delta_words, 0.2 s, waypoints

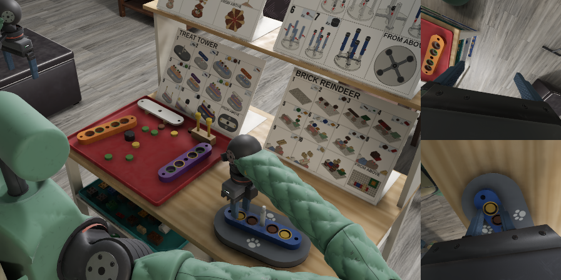R 92 919 882, 0 100 0, 73 0 68, 34. L -639 763 1384, 0 100 0, -86 0 52, 110. Camera 989, 1 61 79, 100 -1 0

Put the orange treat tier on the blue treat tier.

R left 14 up 11 away 13 ccw 3 L near 1 tipaway 0
